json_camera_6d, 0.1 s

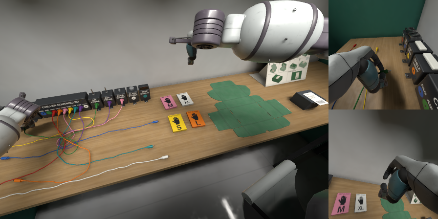R 125 -246 620, 4 39 92, 12 -92 38, 6, tips 24 40 133, 26 78 136, 9 54 93. L -773 112 723, -25 36 90, 81 -43 39, 0, tips 25 -43 133, 27 -71 136, 9 -56 78. Base. Head -27 47. Camera 655, 0 -68 -73
{"right": {"position": [0.125, -0.246, 0.620], "rotation": [-0.992, -0.095, 0.085, 0.120, -0.917, 0.380], "gripper": 0.006, "thumb": [0.024, 0.040, 0.133], "index": [0.026, 0.078, 0.136], "middle": [0.009, 0.054, 0.093]}, "left": {"position": [-0.773, 0.112, 0.723], "rotation": [-0.526, -0.829, 0.191, 0.815, -0.426, 0.394], "gripper": 0.000, "thumb": [0.025, -0.043, 0.133], "index": [0.027, -0.071, 0.136], "middle": [0.009, -0.056, 0.078]}, "base": [0.000, 0.000, 0.000], "head": [-0.470, 0.821]}

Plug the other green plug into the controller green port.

{"right": {"position": [0.124, -0.246, 0.621], "rotation": [-0.992, -0.095, 0.085, 0.120, -0.917, 0.380], "gripper": 0.006, "thumb": [0.023, 0.039, 0.133], "index": [0.026, 0.077, 0.136], "middle": [0.009, 0.054, 0.093]}, "left": {"position": [-0.772, 0.110, 0.721], "rotation": [-0.526, -0.828, 0.194, 0.815, -0.426, 0.394], "gripper": 0.000, "thumb": [0.025, -0.048, 0.131], "index": [0.028, -0.067, 0.134], "middle": [0.009, -0.055, 0.078]}, "base": [0.000, 0.000, 0.000], "head": [-0.470, 0.821]}
